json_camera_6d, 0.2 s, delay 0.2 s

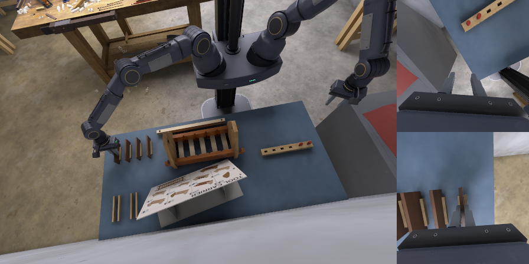R -452 116 1000, 13 56 82, -98 18 3, 8. L 611 -127 823, 10 41 91, -89 -37 27, 38. Base. Camera 947, -10 -41 -90
{"right": {"position": [-0.452, 0.116, 1.000], "rotation": [0.127, 0.808, -0.575, -0.984, 0.177, 0.032], "gripper": 0.008}, "left": {"position": [0.611, -0.127, 0.823], "rotation": [-0.445, 0.834, -0.327, -0.889, -0.369, 0.269], "gripper": 0.038}, "base": [0.000, 0.000, 0.000]}

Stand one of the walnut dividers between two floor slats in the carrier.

{"right": {"position": [-0.451, 0.111, 0.990], "rotation": [0.127, 0.808, -0.576, -0.984, 0.177, 0.030], "gripper": 0.000}, "left": {"position": [0.611, -0.127, 0.823], "rotation": [-0.445, 0.834, -0.326, -0.890, -0.369, 0.269], "gripper": 0.038}, "base": [0.000, 0.000, 0.000]}
